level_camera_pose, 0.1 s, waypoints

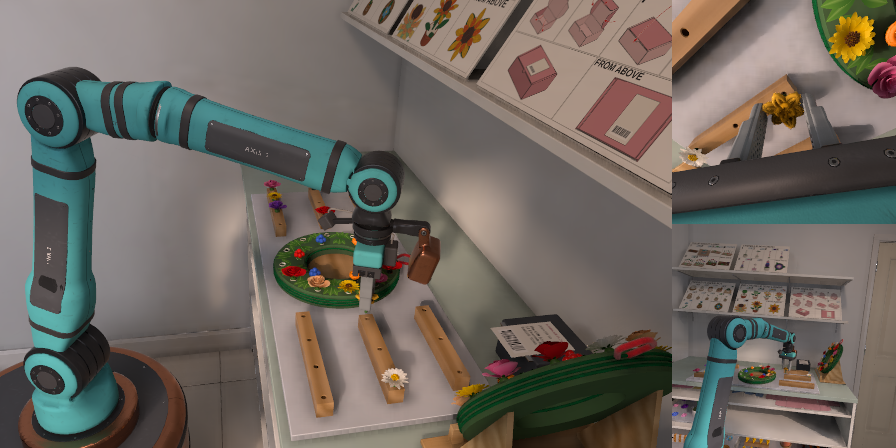R 80 568 819, 0 100 0, 18 0 98, 38. Base. Camera 1499, 2 46 89, 100 -4 0
R520642455500600500518500598038 B500500500

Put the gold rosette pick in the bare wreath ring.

R509636466500600500519500598033 B500501500
